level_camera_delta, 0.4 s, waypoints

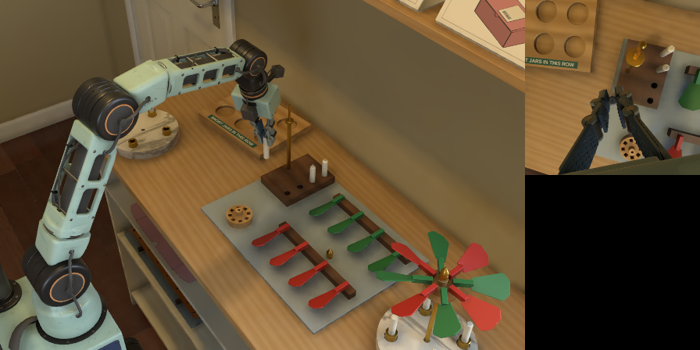R -7 1004 1268, 14 96 26, 89 -1 -45, 12. Base. Camera 2019, -1 67 75, 100 2 0

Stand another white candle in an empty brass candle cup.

R373497580500500500488 B500500500
